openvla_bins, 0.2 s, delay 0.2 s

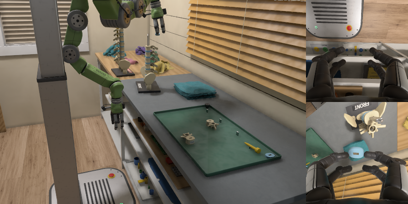R 48 -400 1511, 20 91 36, 7 -38 92, 31, tips 18 -24 130, 18 23 130, -18 20 130, -18 -20 130. L -220 139 1581, -2 92 39, -35 -37 86, 59, tips 18 38 146, 18 -38 147, -18 -38 146, -18 38 147. Base. Camera 1320, 2 -92 -39

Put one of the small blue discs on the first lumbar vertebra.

114 116 135 127 116 123 59 128 128 128 128 128 128 128 128 128 128 128 128 128 128 128 128 128 128 120 128 128 128 128 128 128 128 128 128 128 128 128 128 128 128
